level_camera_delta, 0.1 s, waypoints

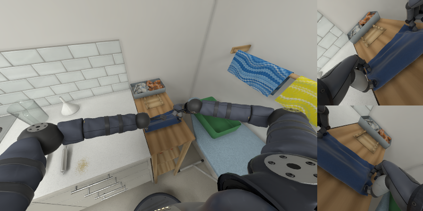R 122 585 466, 0 100 0, -40 0 91, 18, tips 15 24 124, 16 70 125, 6 44 75, -10 40 66, -22 40 59. L -78 585 394, 0 100 0, 20 0 -98, 17, tips 15 -24 124, 15 -69 125, 7 -43 75, -10 -40 66, -21 -39 59. Base. Head -20 46. Camera 1511, 0 72 70, 100 0 0

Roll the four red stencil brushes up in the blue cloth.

R500502500500499500499t500500500i500500500m500500499r500500500l501500499 L500502500500501500499t500500500i500500500m500500499r500500500l500500501 B500500501 E499500
